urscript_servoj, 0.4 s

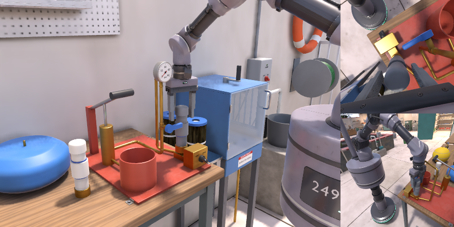R joints 86 53 77 -15 58 6, 70 -561 175, 0 0 -100, 96 -30 0, 72. Torso joints 324. Camera 774 140 499, -65 -70 -30, -73 68 0
servoj([1.5001, 0.9296, 1.3425, -0.2704, 1.0169, 0.0981])
rq_move(87)
set_torso([0.324])

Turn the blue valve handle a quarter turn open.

servoj([1.5244, 0.8590, 1.4674, -0.1349, 0.9253, 0.0359])
